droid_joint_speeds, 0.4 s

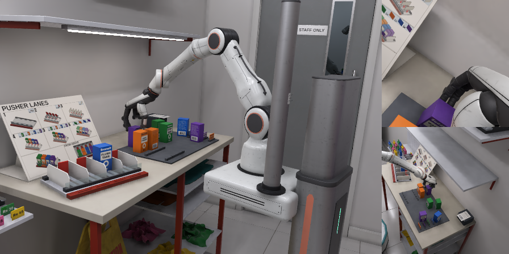R joints 9 34 87 21 30 -49, 785 -47 100, 1 0 -100, 98 19 1, 53, tips 21 29 177, 33 104 178, 9 104 178, -14 57 93, -30 55 84. Torso joints 541. Base. Camera -509 1142 513, 61 -76 -22, -78 -63 5

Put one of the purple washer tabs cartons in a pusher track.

[0.00, 0.00, 0.00, 0.00, 0.00, 0.00, 0.68, -0.001, 0.013, 0.000, 0.000, -0.016, 0.000, 0.000, -0.011, 0.000, 0.000, 0.000, 0.000, 0.000, 0.000, 0.000, 0.000, 0.000, 0.000, 0.000]
